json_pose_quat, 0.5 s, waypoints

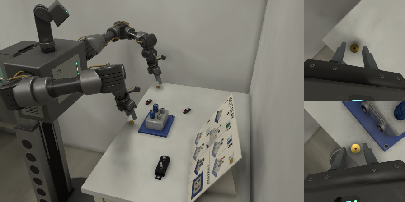R 385 128 50, 17 30 -94, 87 -50 0, 43. L 406 573 50, 25 18 -95, 59 -81 0, 44. Base. Camera 848 -981 830, -26 83 -50, 95 30 0
{"right": {"position": [0.385, 0.128, 0.050], "rotation": [0.087, -0.852, -0.494, -0.150], "gripper": 0.043}, "left": {"position": [0.406, 0.573, 0.050], "rotation": [0.049, -0.939, -0.307, -0.149], "gripper": 0.044}, "base": [0.000, 0.000, 0.000]}

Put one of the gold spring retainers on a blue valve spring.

{"right": {"position": [0.384, 0.126, 0.020]}}
